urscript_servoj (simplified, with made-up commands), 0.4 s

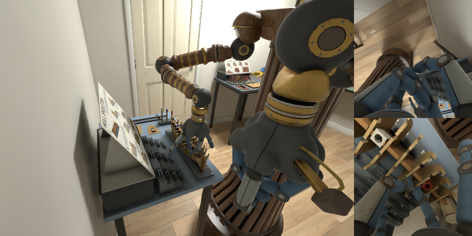R joints 32 77 -107 128 64 -87 8, 469 -28 93, 9 -1 -100, -3 100 -1, 5, tips 0 -14 177, 126 0 173, 0 11 176, -117 0 177. L joints 73 93 -79 115 98 -99 -117, 581 412 357, -1 0 -100, 94 35 -1, 4, tips 0 16 166, -25 0 113, -1 -7 177, 15 0 151. Torso joints 382. Base. Camera 812 545 645, -36 -80 -49, -92 39 4
right: servoj([0.5605, 1.3409, -1.8711, 2.2404, 1.1163, -1.5110, 0.1369])
right: rq_move(248)
right: set_thumb([0.000, -0.014, 0.177])
right: set_index([0.126, 0.000, 0.173])
right: set_middle([0.000, 0.011, 0.176])
right: set_ring([-0.117, 0.000, 0.177])
left: servoj([1.2714, 1.6278, -1.3741, 2.0009, 1.7050, -1.7304, -2.0413])
left: rq_move(250)
left: set_thumb([0.000, 0.016, 0.166])
left: set_index([-0.025, 0.000, 0.113])
left: set_middle([-0.001, -0.007, 0.177])
left: set_ring([0.015, 0.000, 0.151])
set_torso([0.382])
set_base([0.000, 0.000, 0.0000])

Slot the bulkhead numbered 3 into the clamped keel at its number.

right: servoj([0.5932, 1.3616, -1.8244, 2.2897, 1.1724, -1.5434, 0.1642])
right: rq_move(241)
right: set_index([0.133, 0.000, 0.168])
right: set_middle([0.000, 0.016, 0.179])
right: set_ring([-0.125, 0.000, 0.172])
left: servoj([1.2710, 1.6284, -1.3734, 2.0023, 1.7056, -1.7307, -2.0395])
left: set_thumb([0.000, 0.016, 0.167])
left: set_index([-0.026, 0.000, 0.113])
left: set_middle([0.000, -0.008, 0.177])
left: set_ring([0.018, 0.000, 0.149])
set_base([0.000, 0.000, 0.0001])
